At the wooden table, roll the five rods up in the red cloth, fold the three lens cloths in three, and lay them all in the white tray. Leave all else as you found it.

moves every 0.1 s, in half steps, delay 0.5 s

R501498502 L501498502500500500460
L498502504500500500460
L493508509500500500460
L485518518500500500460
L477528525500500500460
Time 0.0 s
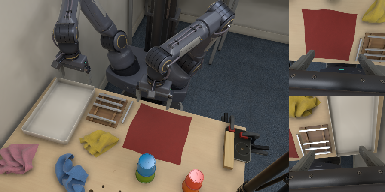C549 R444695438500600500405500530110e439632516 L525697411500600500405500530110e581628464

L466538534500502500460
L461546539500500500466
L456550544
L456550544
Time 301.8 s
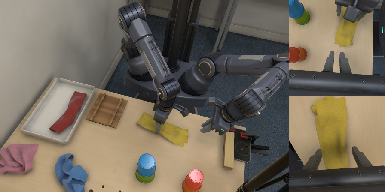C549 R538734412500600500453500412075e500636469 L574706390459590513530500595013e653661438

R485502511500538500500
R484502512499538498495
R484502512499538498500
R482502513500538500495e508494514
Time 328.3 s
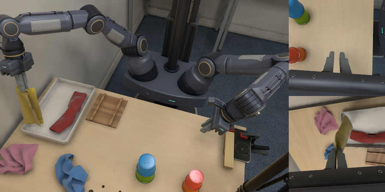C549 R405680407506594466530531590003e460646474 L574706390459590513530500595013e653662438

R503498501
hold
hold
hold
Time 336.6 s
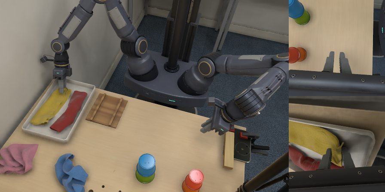C549 R417743461497591458506542590025e466631508 L574706390459590513530500595013e653662438

R502450508
R501456502
R502466499
R503480501
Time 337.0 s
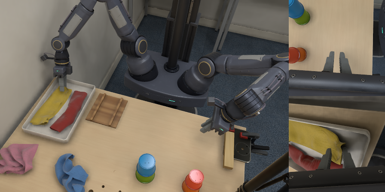C549 R417738464497591458506542590026e469630513 L574706390459590513530500595013e652662438

hold
hold
hold
hold
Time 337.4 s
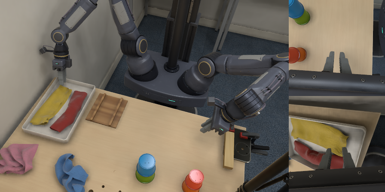C549 R418730465497591458506542590026e473628520 L574706390459590513530500595013e652662438

R500498493502500499504
R502496483504500500500
R502492468507500500500
R503490459509498499500
R502488443510498501500
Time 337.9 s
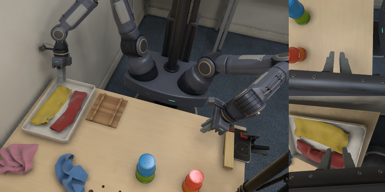C549 R418729465497591458506542590026e474628521 L574706390459590513530500595013e652662438

R502488432512498500500
R504486419512498500500
R502484413512498500500
R503484410509498499500
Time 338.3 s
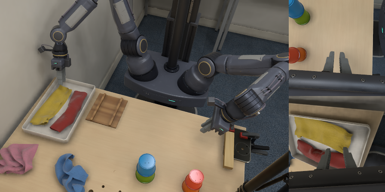C549 R418728460497592461506539592030e472628517 L574706390459590513530500595013e652662438

R503488410511500498500
R504494412512500500500
R505498409512498500500
R506504411510498501500e500534409
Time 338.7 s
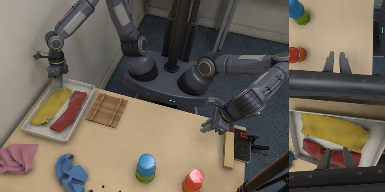C549 R419725445498595469505531595030e470630506 L574706390459590513530500595013e652662438

R504506412509498499500e502540408
R504508412509498499500
R502510413512498500500
R502514413512498500500
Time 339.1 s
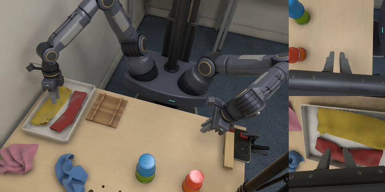C549 R419723426499597478505522597030e468634489 L574706390459590513530500595013e653662438

R503516417509498499500
R501518427509498499500
R499520438510498501500
R497520448510500501500
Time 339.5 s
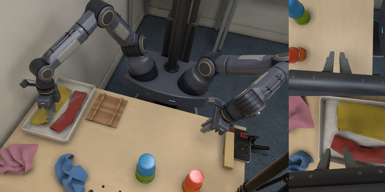C549 R420725404499599487503513599030e469644470 L574706390459590513530500595013e653662438

R497518460509500499500
R497512476506498499500
R498510485
hold
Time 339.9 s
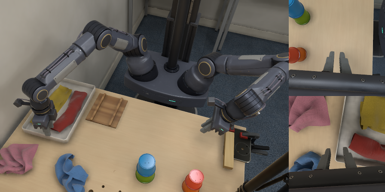C549 R421728390500600494502506600030e466659455 L574706390459590513530500595013e653661438

R500500500
hold
hold
B500495500
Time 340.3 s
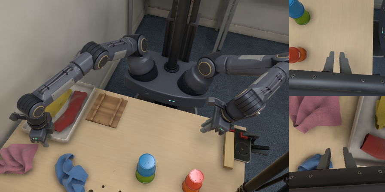C549 R420732382500600500501500600030e464673448 L574706390459590513530500595013e653661438

R501498502 B500483500
B500468500
R495502503500500500500 B500459501
B500461501
B500475500
